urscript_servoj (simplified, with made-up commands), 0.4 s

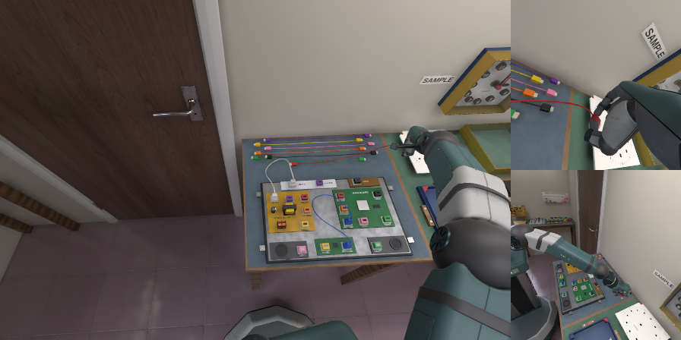R joints -50 66 52 17 -4, 566 615 68, 12 8 -99, 59 79 13, 3, tips 18 34 106, 18 59 108, 7 45 62. Torso joints 640. Base. Head 77 58. Camera -45 240 742, 11 51 -85, 98 -22 0
servoj([-0.8667, 1.1507, 0.9092, 0.2990, -0.0762])
rq_move(247)
set_thumb([0.018, 0.034, 0.106])
set_index([0.018, 0.059, 0.108])
set_middle([0.007, 0.045, 0.062])
set_torso([0.640])
set_base([0.000, 0.000, 0.0000])
set_head([1.3500, 1.0187])

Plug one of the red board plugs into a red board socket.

servoj([-0.8897, 1.0785, 1.0868, 0.1358, 0.5340])
rq_move(255)
set_thumb([0.019, 0.045, 0.100])
set_index([0.020, 0.049, 0.102])
set_head([1.3475, 1.0188])
